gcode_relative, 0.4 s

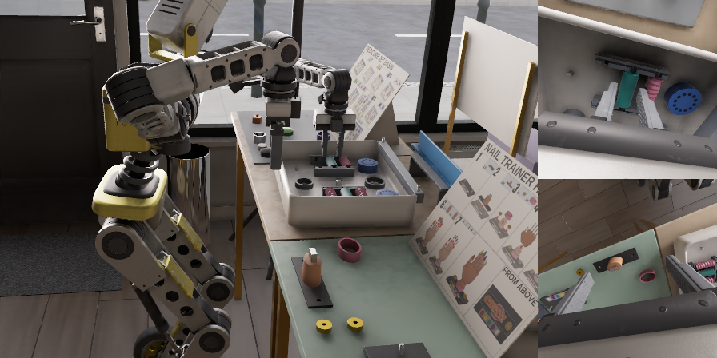R 295 -360 265, 0 0 -100, 0 100 0, 110. L 469 116 77, 0 0 -100, 100 9 0, 30. Base. Camera 260 -1531 740, 2 91 -42, 100 0 4

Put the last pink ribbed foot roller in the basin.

T2 G91 G1 X-17.4 Y78.7 Z34.5 A-0.1 B-0.2 C0.5 S30.3
